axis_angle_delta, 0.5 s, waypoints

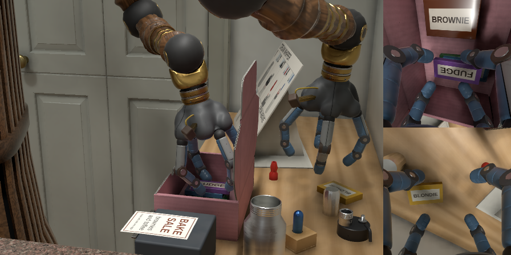R 643 -158 93, -6 14 -99, 37 92 10, 104, tips 0 -62 179, 62 0 179, 0 62 178, -62 0 179. L 411 -164 50, 24 -10 -97, -90 -38 -18, 68, tips 0 44 179, 44 0 179, 0 -44 179, -44 0 179. Base. Camera 188 -1175 494, 15 94 -30, 99 -16 0

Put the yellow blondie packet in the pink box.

right position: 1.5 0.5 -2.6; rotation: -0.80 -0.59 0.03 0.6; gripper: 10.0; thumb: 0.0 0.2 0.0; index: -0.4 0.0 0.0; middle: 0.0 -0.3 0.0; ring: 0.4 0.0 0.0
left position: 0.0 0.0 3.6; gripper: 7.0; thumb: 0.0 0.1 0.0; index: 0.1 0.0 0.0; middle: 0.0 -0.1 0.0; ring: -0.1 0.0 0.0
base: 0.0 0.0 0.0
